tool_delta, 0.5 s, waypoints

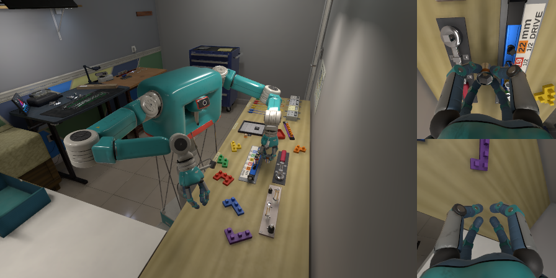R -40 578 536, 28 88 -37, -41 -24 -88, 22, tips 0 -18 123, 17 0 123, 0 17 123, -18 0 123. L 289 663 916, 1 100 -2, -93 0 -37, 24, tips 0 17 122, 20 0 123, 0 -21 123, -18 0 122. Base. Camera 745, -1 52 85, 100 2 0

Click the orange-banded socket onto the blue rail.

R500500499500500500499t500500500i500500500m500500500r500500500 L471551499500496497485t500480488i469500480m500531481r527500483 B500500500
